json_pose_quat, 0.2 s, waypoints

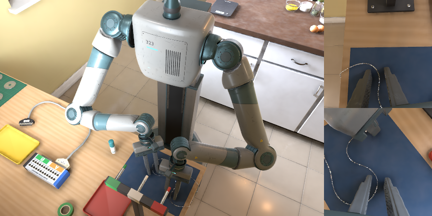R 410 69 16, 28 25 -93, 67 -74 0, 28. L 483 187 16, 36 2 -93, 5 -100 0, 29. Camera 875 309 1091, -59 -25 -77, -39 92 0
{"right": {"position": [0.410, 0.069, 0.016], "rotation": [0.068, -0.917, -0.351, -0.177], "gripper": 0.028}, "left": {"position": [0.483, 0.187, 0.016], "rotation": [0.006, -0.983, -0.023, -0.181], "gripper": 0.029}}

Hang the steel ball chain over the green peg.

{"right": {"position": [0.410, 0.069, 0.014], "gripper": 0.006}, "left": {"position": [0.483, 0.186, 0.015], "gripper": 0.002}}
